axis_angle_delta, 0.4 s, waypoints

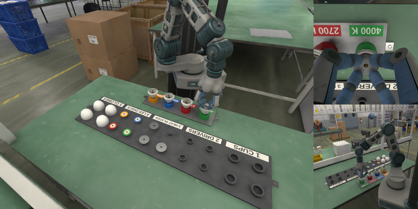R 384 -3 84, 0 0 -100, 97 23 0, 24, tips 0 -21 156, 22 0 156, 0 22 156, -22 0 156. Base. Camera 926 -265 575, -75 3 -66, 7 100 -3

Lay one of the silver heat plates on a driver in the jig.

position: 0.0 0.0 0.3; gripper: 4.9; thumb: 0.0 -1.4 0.2; index: 1.4 0.0 0.2; middle: 0.0 1.3 0.2; ring: -1.4 0.0 0.2
base: 0.0 0.0 0.0
